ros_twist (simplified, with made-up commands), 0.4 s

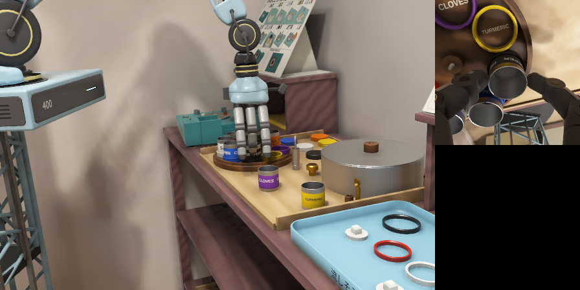R 544 272 76, 2 -6 -100, 19 -98 6, 45, tips 0 -35 176, 30 95 176, 0 33 178, -30 94 176. Camera 700 -925 402, -20 95 -26, 98 18 -7

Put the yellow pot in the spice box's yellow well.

twist: {linear: {x: 0.001, y: -0.001, z: 0.006}, angular: {x: 0.00, y: 0.00, z: 0.00}}
gripper: {position: 0.054}
thumb: {thumb_x: 0.000, thumb_y: -0.009, thumb_z: 0.000}
index: {index_x: 0.000, index_y: 0.044, index_z: -0.025}
middle: {middle_x: 0.000, middle_y: 0.007, middle_z: 0.000}
ring: {ring_x: 0.000, ring_y: 0.039, ring_z: -0.020}
